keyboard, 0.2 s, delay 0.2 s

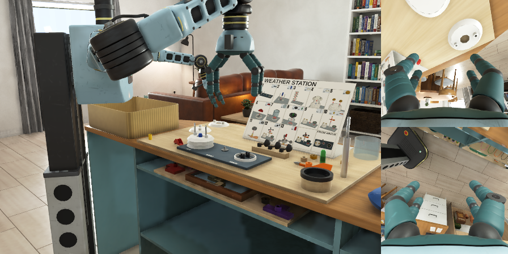R 102 104 809, -1 100 0, 90 1 -44, 91, tips 18 -53 131, 19 53 131, -19 54 131, -19 -54 131. L 131 285 1710, 39 92 3, -9 1 100, 94, tips 19 55 131, 19 -55 131, -19 -55 131, -19 55 131. Base. Camera 1292, 0 23 97, 100 2 0

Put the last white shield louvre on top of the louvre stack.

L> d4 f19 w14 q7
